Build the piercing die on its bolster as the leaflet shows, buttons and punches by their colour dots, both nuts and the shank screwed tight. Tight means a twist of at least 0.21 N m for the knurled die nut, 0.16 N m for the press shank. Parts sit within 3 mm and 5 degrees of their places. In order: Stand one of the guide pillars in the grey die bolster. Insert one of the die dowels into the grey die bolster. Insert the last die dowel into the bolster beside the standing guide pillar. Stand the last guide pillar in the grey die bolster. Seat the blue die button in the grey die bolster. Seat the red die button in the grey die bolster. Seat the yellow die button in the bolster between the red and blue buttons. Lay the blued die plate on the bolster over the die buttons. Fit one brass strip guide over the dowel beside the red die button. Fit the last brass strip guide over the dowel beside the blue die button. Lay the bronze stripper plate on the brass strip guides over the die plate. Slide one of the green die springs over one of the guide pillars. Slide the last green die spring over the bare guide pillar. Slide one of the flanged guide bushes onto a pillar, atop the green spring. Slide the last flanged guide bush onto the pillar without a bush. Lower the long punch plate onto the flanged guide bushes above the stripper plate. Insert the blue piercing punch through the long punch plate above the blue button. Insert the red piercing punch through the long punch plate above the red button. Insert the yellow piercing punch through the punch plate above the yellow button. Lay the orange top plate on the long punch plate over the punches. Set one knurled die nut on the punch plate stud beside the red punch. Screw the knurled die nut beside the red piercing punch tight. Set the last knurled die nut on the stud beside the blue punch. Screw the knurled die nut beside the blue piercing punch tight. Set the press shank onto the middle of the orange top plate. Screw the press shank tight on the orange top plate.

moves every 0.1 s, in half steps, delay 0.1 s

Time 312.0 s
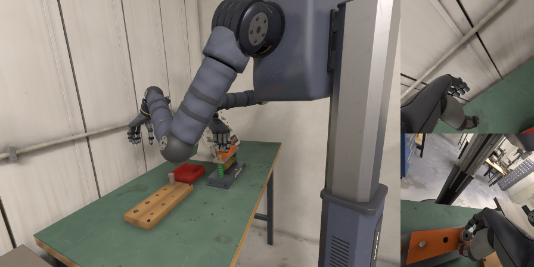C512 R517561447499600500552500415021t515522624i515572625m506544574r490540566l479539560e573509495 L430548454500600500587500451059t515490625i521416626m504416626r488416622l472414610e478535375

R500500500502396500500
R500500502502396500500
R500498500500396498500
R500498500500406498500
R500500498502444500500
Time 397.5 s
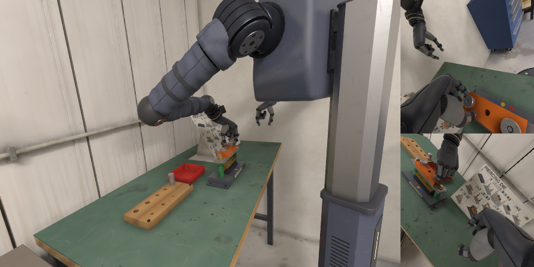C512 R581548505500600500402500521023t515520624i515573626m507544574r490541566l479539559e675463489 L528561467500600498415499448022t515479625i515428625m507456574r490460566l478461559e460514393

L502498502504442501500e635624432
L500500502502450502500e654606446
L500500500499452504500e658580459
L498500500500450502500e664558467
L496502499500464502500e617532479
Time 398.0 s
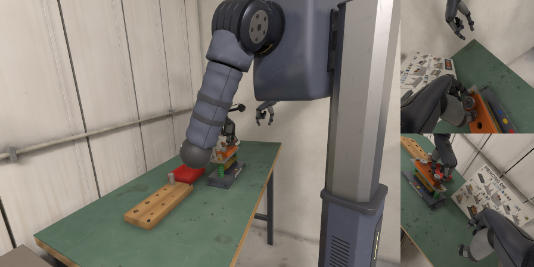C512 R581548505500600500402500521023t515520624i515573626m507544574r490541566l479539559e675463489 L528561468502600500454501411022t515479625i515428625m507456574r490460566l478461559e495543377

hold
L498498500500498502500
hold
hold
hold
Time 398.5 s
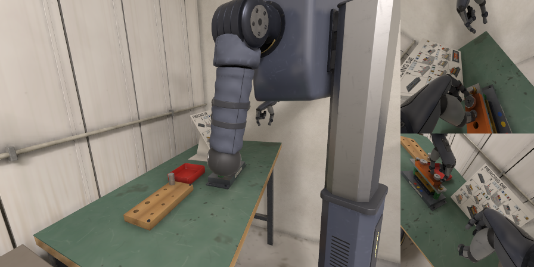C512 R581548505500600500402500521023t515520624i515573626m507544574r490541566l479539559e675463489 L527561467501600499473500404022t515479625i515428625m507456574r490460566l478461559e509547374

hold
hold
hold
L500500500
hold
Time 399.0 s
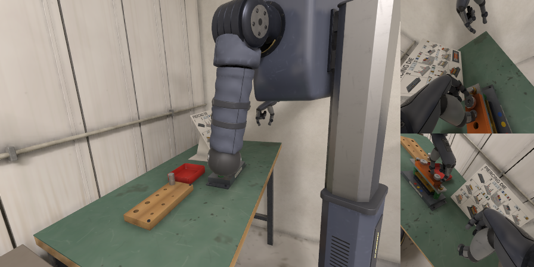C512 R581548505500600500402500521023t515520624i515573626m507544574r490541566l479539559e675463489 L528561467501600499473500404022t515479625i515428625m507456574r490460566l478461559e509547374

hold
L502500498
hold
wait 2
Lt500493499i500504500
hold
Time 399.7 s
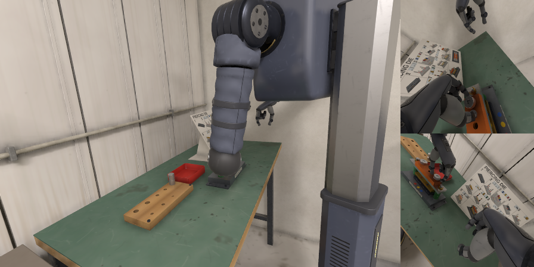C512 R581548505500600500402500521023t515520624i515573626m507544574r490541566l479539559e675463489 L528561467501600499473500404022t515479625i515428625m507456574r490460566l478461559e509547374

Lt500494500i500504500
Lt500496500i500504500
Lt500497500i500504500
Lt500501500i500502500
Lt500496499i500504499
Lt501491498i501508498m500500498r500499498l501499498
Lt501488497i501511497m500500497r500500497
Lm500500497l501500497
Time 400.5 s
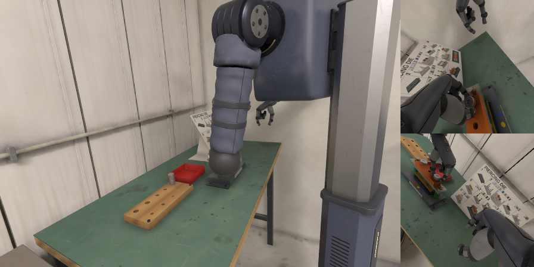C512 R581548505500600500402500521023t515520624i515573626m507544574r490541566l479539559e675463489 L528561467501600499473500404012t515472624i515434625m507456573r490460565l479461559e509547374

L502500500500522500500t501488497i502511497m500500497r500500497l500500497
L502500500500562500500i502511497m500500497r500500497
L500500500500588500500m500500497r500500497l500500498
L500500500500598500500m500500497r500500497l500499498e400458557
L500500498500598500500
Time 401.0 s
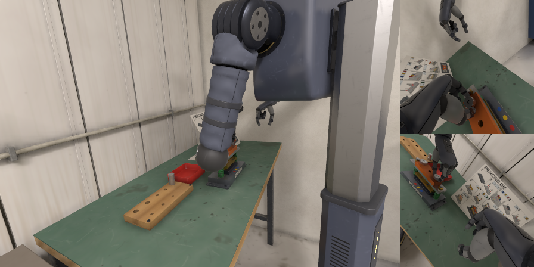C512 R581548505500600500402500521023t515520624i515573626m507544574r490541566l479539559e675463489 L528561467500600499438499421011t515471624i515434625m507456568r490460561l479460555e499544379

L500500498500598498500m500500497r500499497l500499498
L502500498498598498500e444444580
L502498498498598500500e440426590
L500500498498598500500m500499498r499499499l500499498e448414593
L500500498498600498500e468412595
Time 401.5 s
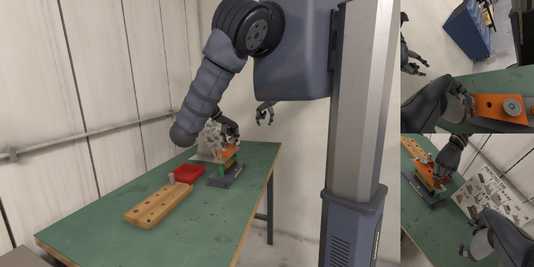C512 R581548505500600500402500521023t515520624i515573626m507544574r490541566l479539559e675463489 L528561467499600499400499503011t515471624i515434625m507456565r491459557l479459552e480528400

L500498498500598498500e489414592
L501498496500598498500r500498499e504412589
L501500496500598500500e519420584
L498500498500598500500
L498500498498598500500
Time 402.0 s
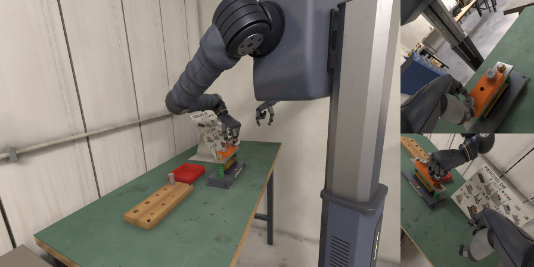C512 R581548505500600500402500521023t515520624i515573626m507544574r490541566l479539559e675463489 L528561467499600500443499582012t515471624i515434625m507455563r490457556l478458551e477505424

L499500496500598500500
L499500496500598502500
L498500498500598502500
L498500498500576500500
L498500498500538500500
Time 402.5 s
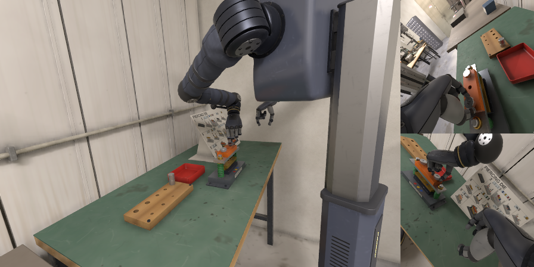C512 R581548505500600500402500521023t515520624i515573626m507544574r490541566l479539559e675463489 L528561467499600500531500595012t515472624i515435625m507455563r490457556l478458551e488497436

hold
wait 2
Lt500494499i500504499
Lt501500500i500501500
Lt500501500i500498500
Lt500502500i500497500
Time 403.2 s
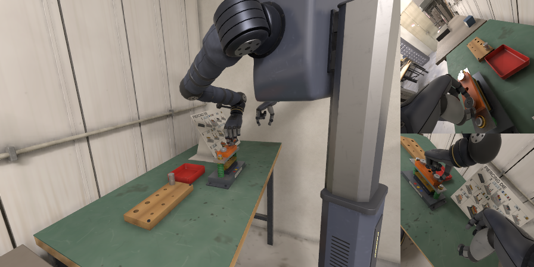C512 R581548505500600500402500521023t515520624i515573626m507544574r490541566l479539559e675463489 L528561467499600500547500588013t515473625i515435625m507455563r490457556l478458551e489495437

Lt500503500i500496500
Lt500504499i500496500m500501503r500501502l500501501
Lt500504499i500497500m500501506r500504504l501502505
Lt500502500r500501505l500501504
Li500498500m499500506r500501503l501502504
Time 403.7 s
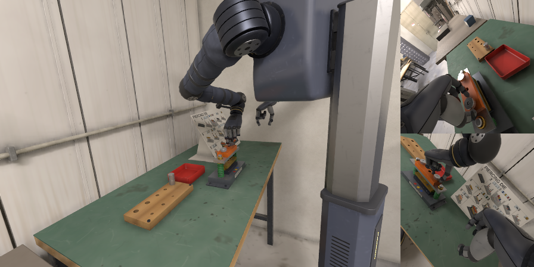C512 R581548505500600500402500521023t515520624i515573626m507544574r490541566l479539559e675463489 L528561467499600500547500588020t515478624i515430625m507456566r490458558l478460552e488495437

Lm499500506r500499504l500501504
L500500500500476500500t500499500l501501504
L500500500500432500500r500499503l500499503
L498500500500402500500r500500502l500500502
L498500500500394500500l500500501e456500475
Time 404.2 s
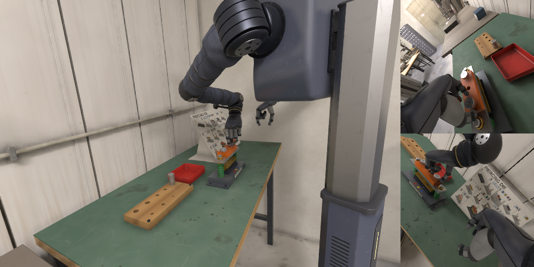C512 R581548505500600500402500521023t515520624i515573626m507544574r490541566l479539559e675463489 L528561467499600500525500597022t515479624i515427625m506457574r490459564l479461559e487497435

L498500500500392498500r500501501e441484471
L498498500502392498500r500501501
L500498498500392500500
L500498498500392498500
L500500498502392498500e438530418
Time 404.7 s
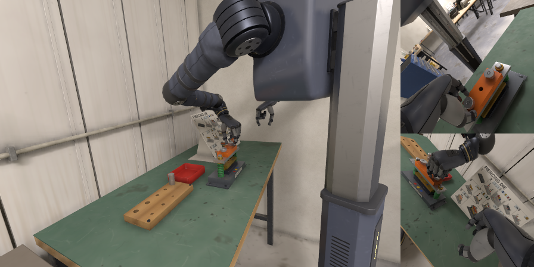C512 R581548505500600500402500521023t515520624i515573626m507544574r490541566l479539559e675463489 L528561467498600499431499572022t515479624i515427625m506457574r490460566l478461559e472499424

L500500498502392498500
L500500498500392498500
L500498500500392500500e458516418
L502498498502394500500e483546415
L504498499504398499500e517586408
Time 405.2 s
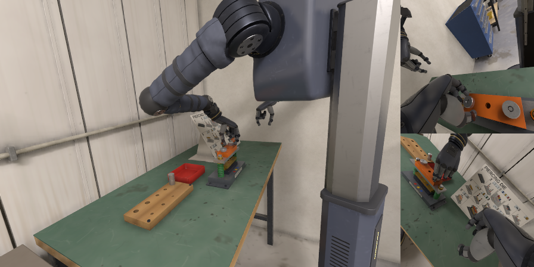C512 R581548505500600500402500521023t515520624i515573626m507544574r490541566l479539559e675463489 L528561467499600498402499478022t515479624i515427625m506457574r490460566l478461559e458504402

L506498499504412499500e562620411
L504498501502436500500e602630423
L500500502502454502500e623616440
L498500502502460502500e626592453
L498500500502462502500e626572463
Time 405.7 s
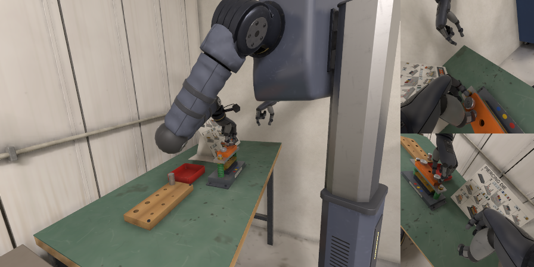C512 R581548505500600500402500521023t515520624i515573626m507544574r490541566l479539559e675463489 L528561467502600499441500419022t515478624i515427625m506457574r490460566l478461559e477533381

L500500500502464502500e625556471
L498500500500458502500e638544476
L498498498500468502500e601526484
L500498498499486504500
hold
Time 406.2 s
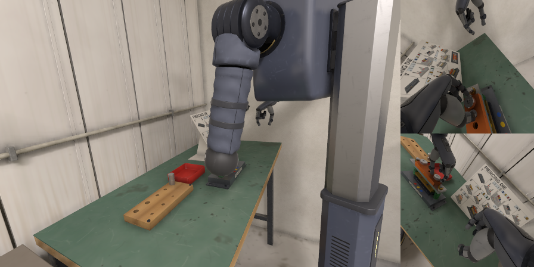C512 R581548505500600500402500521023t515520624i515573626m507544574r490541566l479539559e675463489 L528561467503600499472500404022t515478624i515427625m506457574r490460566l478461559e509547374

L498500502
hold
hold
Lt500495500i500504500
hold
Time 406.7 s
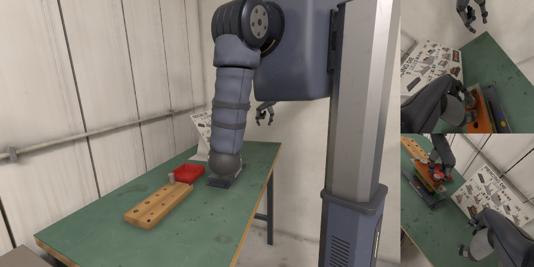C512 R581548505500600500402500521023t515520624i515573626m507544574r490541566l479539559e675463489 L528561467501600499473500404022t515478624i515427625m506457574r490460566l478461559e510547374

Lt500495500
Lt500496500i500504500
Lt500496500
Lt500496500i500504500
Lt500498500i500501500
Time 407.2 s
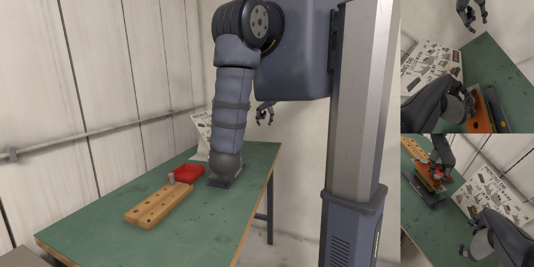C512 R581548505500600500402500521023t515520624i515573626m507544574r490541566l479539559e675463489 L528561467501600499473500404013t515472625i515432625m506457574r490460566l478461559e510547374

Lt500494498i500506498m500500499r500500499l500500499
Lt501490497i501510497m500500497r500500497l501500497
Lt501489496i501511497
L500500500500516500500t501489497m500500497r500500497l501499497
L500500500500554500500m500500497r500500497l501499497
L500500500500586500500m500500497
L500498500500598498500m500500497r500500497l500500498e401460555
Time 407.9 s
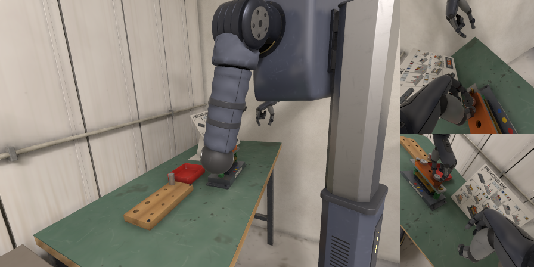C512 R581548505500600500402500521023t515520624i515573626m507544574r490541566l479539559e675463489 L528561467500600499449499414011t516470624i515433625m506456569r490460561l479460555e504546376

L500498500498598498500
L500500500498598500500m500500497r500499497l500500498
L502500498500600500500e442444580
L502498498500600498500m500500497l500499498e433424586
L500500498498598498500m500499498r499499499e444414593
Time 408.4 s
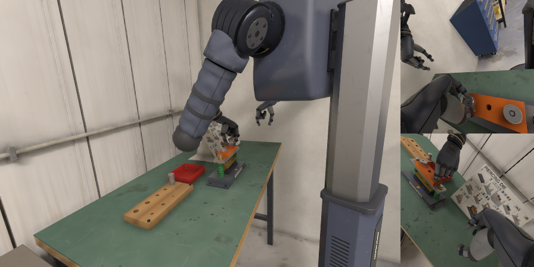C512 R581548505500600500402500521023t515520624i515573626m507544574r490541566l479539559e675463489 L528561467499600499400499490011t516470624i515433625m506456565r491459557l479460552e484533394

L500500498498598500500e468416593
L500498498500598500500e484412595
L503498496500598500500t500490497m500499499r500499499l500499499e501410592
L501500496498598500500e519416586
L499500496498598500500t500490497i502508498r500499499
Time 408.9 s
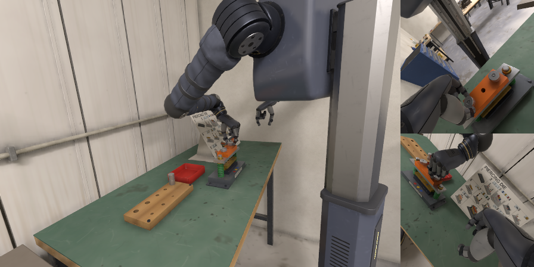C512 R581548505500600500402500521023t515520624i515573626m507544574r490541566l479539559e675463489 L528561467498600500433499574012t515471624i515434625m506455563r490458556l478459551e476510419

L498500498500598500500t500491498i501506499
L500498498500600500500t500492498i501505499
L501498496500600500500t501490498i501506499
L501500496500598500500t500489497i501507498
L500500498500584500500t500487497i501508498
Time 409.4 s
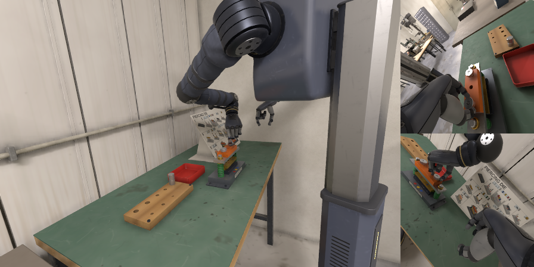C512 R581548505500600500402500521023t515520624i515573626m507544574r490541566l479539559e675463489 L528561467499600501519500598013t515473624i515435625m506455562r490457556l478458551e486498434

L501500496500546500500
hold
hold
L498500498500500500500t499487497i501507499
hold
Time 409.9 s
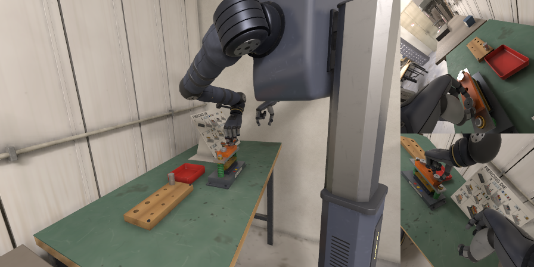C512 R581548505500600500402500521023t515520624i515573626m507544574r490541566l479539559e675463489 L528561467499600500547500588013t516473624i515435624m506455562r490457556l478458551e488495437

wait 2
Lt500488497i501506498
Lt500494499i501503499
Lt500501500i500499500
Lt500502500i500498500
Lt500502500i500497500
Lt500503499i500496500
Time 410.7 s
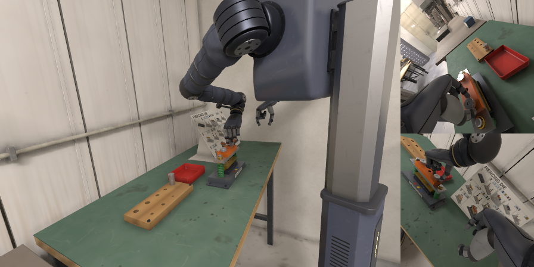C512 R581548505500600500402500521023t515520624i515573626m507544574r490541566l479539559e675463489 L528561467499600500548501588016t515475625i515434625m506455562r490457556l478458551e488495437

Lt500504499i500496500m500501503r500501502l500501502
Li500497500m500502507r500501504l500501503
Lt500501500i500498500m500501508r500503505l501502506
L502500500500474500500m500501507r500501506l500501504
L502500500500432500500m500500505l500500502
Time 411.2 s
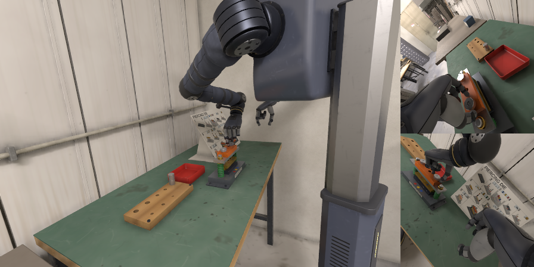C512 R581548505500600500402500521023t515520624i515573626m507544574r490541566l479539559e675463489 L528561467499600500547500588022t515479624i515429625m506457569r490459559l478460554e488495436

L500500500502406500500m500500502r500500504l500500502
L498500500500402500500m500500502r500500502e463516472
L498500498500402498500r500500502e450506467
L500498498500400498500l501500502
L500498500500400500500
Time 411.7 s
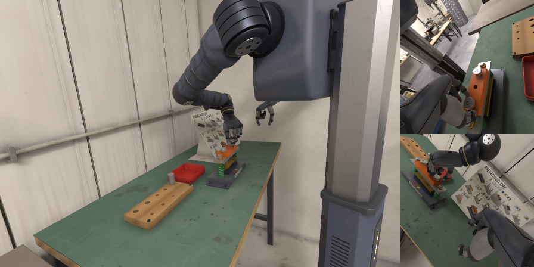C512 R581548505500600500402500521023t515520624i515573626m507544574r490541566l479539559e675463489 L528561467498600500470500595021t515479624i515428625m506457574r490460565l478460558e481499430

L500500500500400500500
L500500500502400498500l500501501
L500500498502400498500e448532418
L500500498502400500500
L500500498502400500500
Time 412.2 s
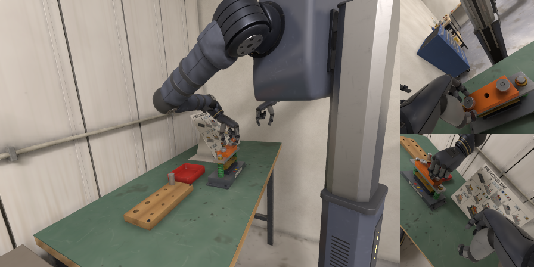C512 R581548505500600500402500521023t515520624i515573626m507544574r490541566l479539559e675463489 L528561467499600498405499531021t515479624i515428625m506457574r490460566l479461560e466505413

L500498500502402498500
L500498500502402498500e476522428
L502500498500416498500e495534438
L502500498502438498500e515546450
L504498501502452500500e538566455
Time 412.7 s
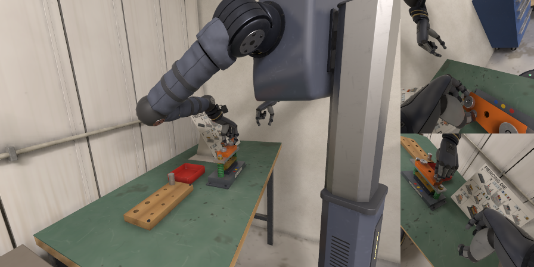C512 R581548505500600500402500521023t515520624i515573626m507544574r490541566l479539559e675463489 L528561467501600498416500445021t515479624i515428625m506457574r490460566l479461560e459512393

L504498501502458500500e581604445
L502500500500460500500e612616442
L498502498500474502500e583572462
L498502498
L498500500500500502500
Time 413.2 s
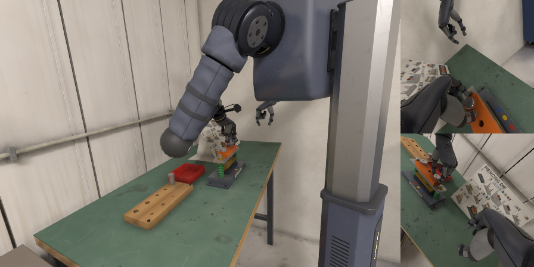C512 R581548505500600500402500521023t515520624i515573626m507544574r490541566l479539559e675463489 L528561467502600499443500418021t515479624i515428625m506457574r490460566l479461560e478534380

hold
Lt500496500i500503500
Lt500495500
L502500498i500503500
Lt500496500i500503500
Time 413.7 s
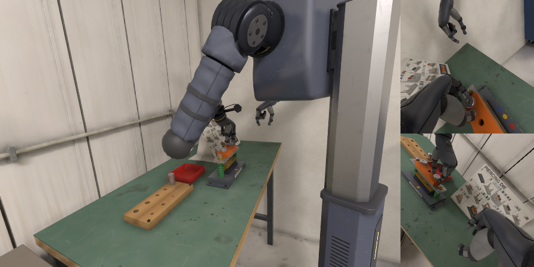C512 R581548505500600500402500521023t515520624i515573626m507544574r490541566l479539559e675463489 L528561467501600499443500418017t515476624i516430625m506457574r490460566l479461560e478534380

Lt500497500i500503500
Lt499497500i499501500
Lt499496500i499499500
Lt500498500i500502500
Lt500494499i501507499m500499498r500500498l500499498
Lt501491497i502512497m500500497r500500497l501500497
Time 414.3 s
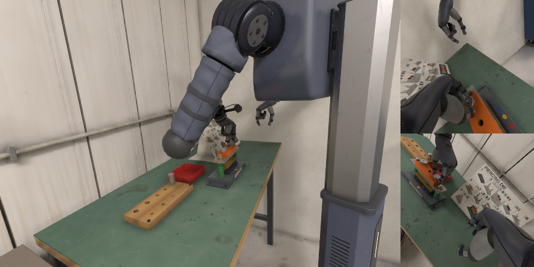C512 R581548505500600500402500521023t515520624i515573626m507544574r490541566l479539559e675463489 L528561467501600499443500418013t515471624i515431625m506457574r490460566l479461560e478534380

L500500500500506500500t501490497m500500497l501499497e504502503
L500500500500538500500t501489497i501512497m500500497r500500497l501499497e503500515
L500500500500572500500m500500497r500500497
L500500500500588500500t500491498i501509498m500500497l500500498
L500500500500584500500t500492498i501508499m500500497r500500497l500500498
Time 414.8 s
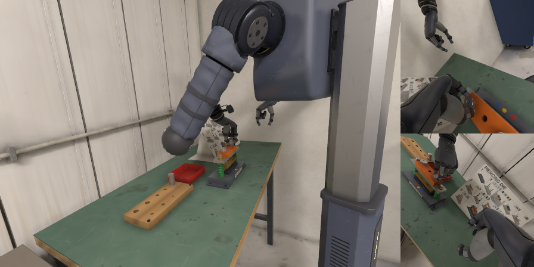C512 R581548505500600500402500521023t515520624i515573626m507544574r490541566l479539559e675463489 L528561467500600499417500444011t516471624i515433625m506457569r490460561l479460555e477533384

L500498502500552500500t500491497i502509498m500500497l500500498
L500498500500518500500t500489497i502510498m500500497r500499497l500499498
Lt499489497m500500497l500499498
Lt498490498i500509498m500499498r500499498l500499498
L500500500t498494499i500505499r499499499
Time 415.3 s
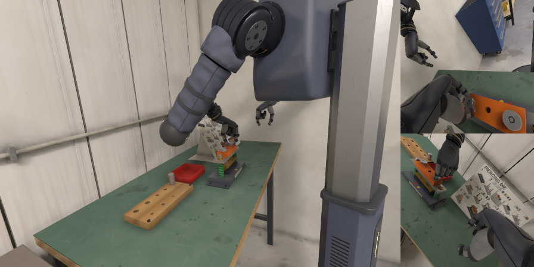C512 R581548505500600500402500521023t515520624i515573626m507544574r490541566l479539559e675463489 L528561467500600499404500473011t516471624i516433625m506457565r490459558l478459552e475528393

Lt499495499i500504499m500499501r499499500l500500501
Lm500500502r500499501
Lr500500502
Lm500500502l501501501
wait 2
Lt499496499i500504499
Lt500499500i500501500
Lt500501500i500499500
Lt500502500i500498500
Lt500503500i500497500
Lt500504500i500495500m500500499
Lt500505500i500498500m500501500r500500501
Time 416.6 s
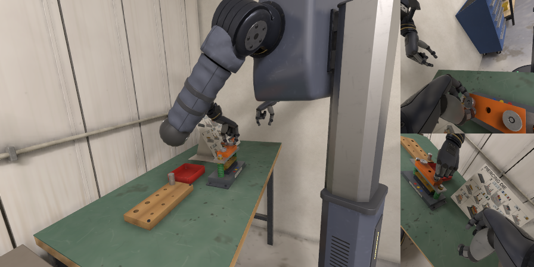C512 R581548505500600500402500521023t515520624i515573626m507544574r490541566l479539559e675463489 L528561467500600499404500472016t516474625i515430625m506456566r490458559l479460553e475528393

Li500499500m500501504r500501503l500501502
Lm500500506r500501505l501502503
Lt499501500m500500506r500501505
Lm500500504r500501503l500500502
Lr500500502l500500502
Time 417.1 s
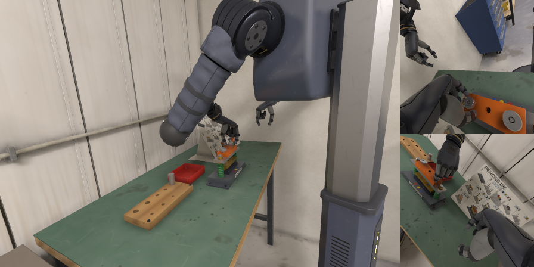C512 R581548505500600500402500521023t515520624i515573626m507544574r490541566l479539559e675463489 L528561467500600499404500473021t516478625i515428625m507456571r490460563l479462556e475528393

Lm500500502r500500502
Ll500500502
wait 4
L498502500
hold
hold
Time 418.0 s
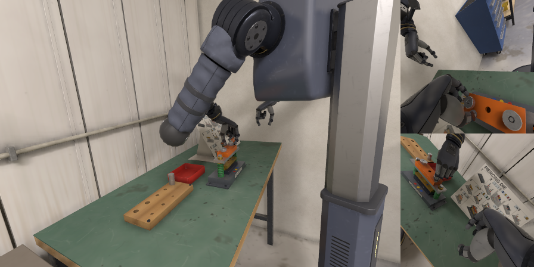C512 R581548505500600500402500521023t515520624i515573626m507544574r490541566l479539559e675463489 L528561467500600499404500473021t515479625i515428625m507457574r490460566l478461559e475528393

hold
L502498500
L504498503
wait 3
Lt500494500i500505500
hold
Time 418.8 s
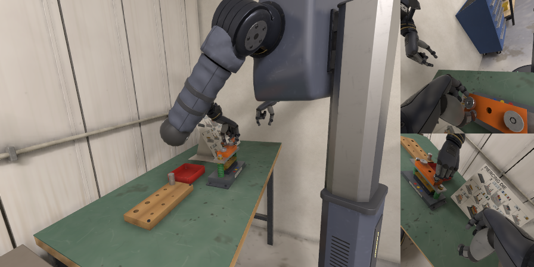C512 R581548505500600500402500521023t515520624i515573626m507544574r490541566l479539559e675463489 L528561467500600499404500473021t515479625i515428625m507457574r490460566l478461559e475528393

Li500506500
Lt500495500i500506500
Lt500500499i500506500
Lt501491498i502509498m500500499r500500499
Lt503473491i505525490m500500497r500500497l501499498
Lt505459481i508538480
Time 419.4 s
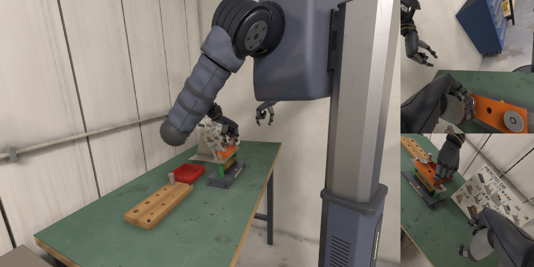C512 R581548505500600500402500521023t515520624i515573626m507544574r490541566l479539559e675463489 L528561467500600499404500473013t515474624i515434626m507457574r490460566l478461559e475528393

Lt506456478i507540477m500500497r500500497l501499497
Lt505458480i505538479m500500497r500500497
Lt504465485i505532485m500500497r500500497l500500498
Lt504467486i506531486m500500497r500500497l500500498
Lt503474491i503524491m500500497r500500497l500500498
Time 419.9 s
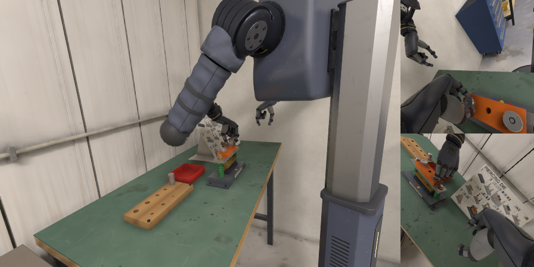C512 R581548505500600500402500521023t515520624i515573626m507544574r490541566l479539559e675463489 L528561467500600499404500473010t515471624i516436625m507457569r490460561l479460555e475528393

Lt502476492i503522492m500500497l500499498
Lt502471489i505526489m500500497r500499497l500499498
L500498502500504500500i505527489m500500497l500499498
L500498502500522500500t501478493i503520493r500499498l500499498
L500500502500542500500m500499498r500499499
